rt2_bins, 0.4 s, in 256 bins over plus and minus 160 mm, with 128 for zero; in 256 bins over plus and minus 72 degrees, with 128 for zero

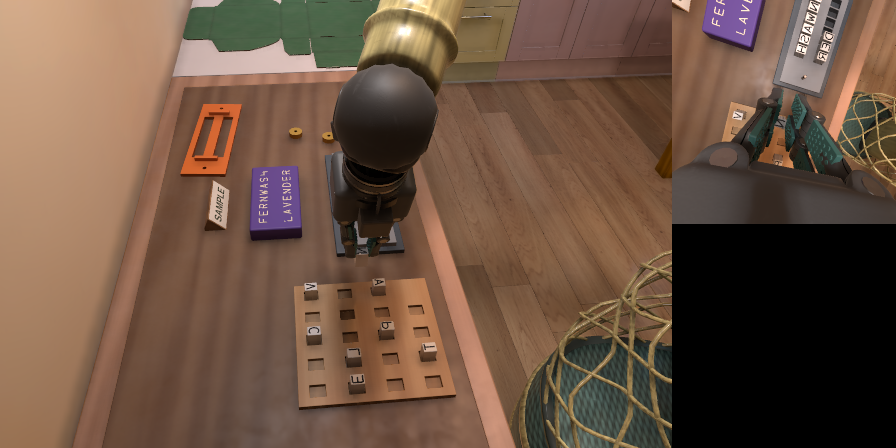R 670 153 96, 9 -33 -94, -97 -26 0, 15. Camera 630 606 555, 11 -71 -70, -99 -16 1

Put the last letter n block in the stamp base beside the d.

0 128 54 128 128 128 128 232
